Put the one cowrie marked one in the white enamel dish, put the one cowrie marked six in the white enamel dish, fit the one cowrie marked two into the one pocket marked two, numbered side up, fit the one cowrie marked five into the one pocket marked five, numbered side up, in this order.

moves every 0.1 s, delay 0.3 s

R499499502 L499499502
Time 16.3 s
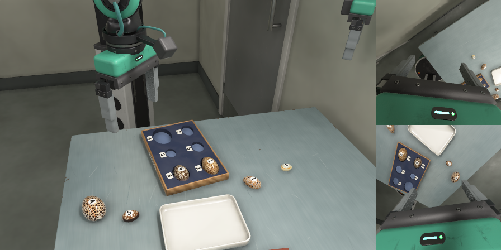C535 R475582375501600500450500414110e411458382 L603578445500600500450500413110e600523538

hold
R500500501500501500500
R500503502500503500500e494513497 L500499501
R499507502500504500500e490521496
R500510503501506500500e489526494
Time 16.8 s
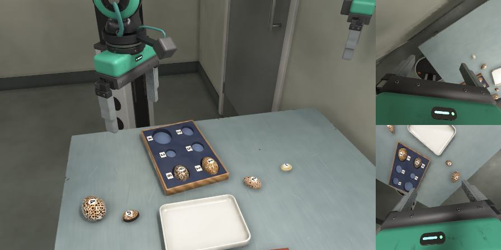C535 R475582376501600500450500414110e411458382 L603578445500600500450500413110e600523538

R501512503501507500500e487532494
R503515504501508500500e486539494
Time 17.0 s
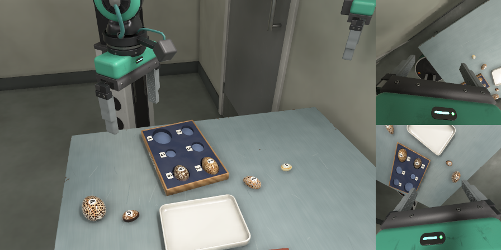C535 R475583376500600500447500415110e410460381 L603578445500600500450500413110e600523538

R505519507501510500500e488544494
R508521508501511500500e489550495
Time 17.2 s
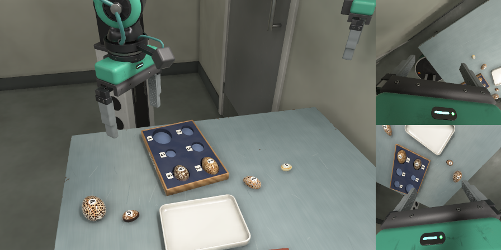C535 R475586376501600501443501418110e408465380 L603578444500600500450500413110e600523538

R511522509500511501500e490556496
R515522511500512501500e495560497
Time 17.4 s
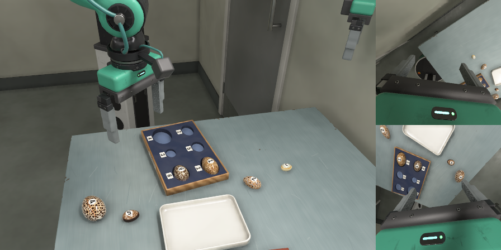C535 R476590377501600502438502422110e405472379 L603578444500600500450500413110e600523538

R518522513500512500500e499560499 Le499499496
R522522514500511500500e504561501
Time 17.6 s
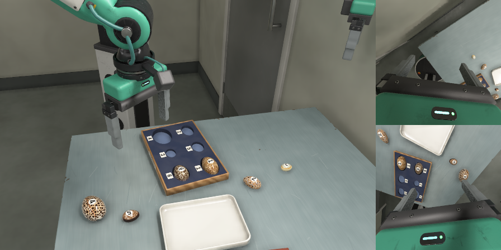C535 R478595378500600503431502428110e402482378 L603578445500600500450500413110e600523538

R525521516500511501500e510561502
R528518517499511500500e515555503
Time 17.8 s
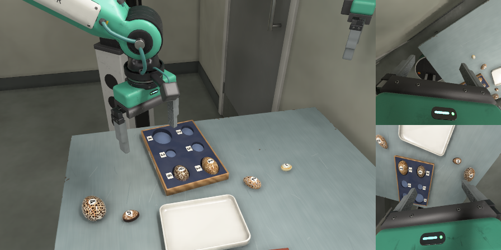C535 R482600380500600503424502434110e401494377 L603578444500600500450500413110e600523538

R529516518499510500500
R530513518499509500500
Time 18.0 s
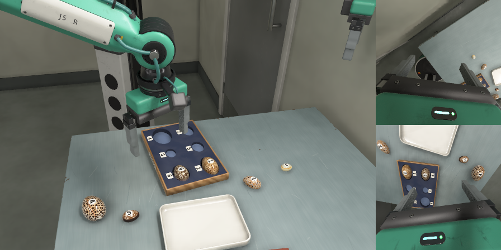C535 R487605383500600503419502441110e402508378 L603578444500600500450500413110e600523538

R530510518499509500500
R528507517498508500500
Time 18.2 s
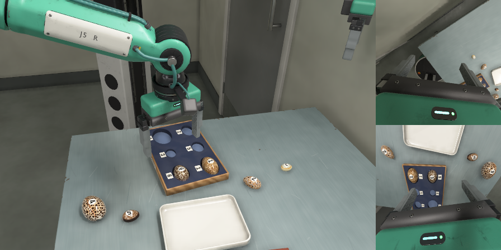C535 R493609387500600503414502448110e405519378 L603578444500600500450500413110e600523538

R525505515498506500500
R521503513499505500500
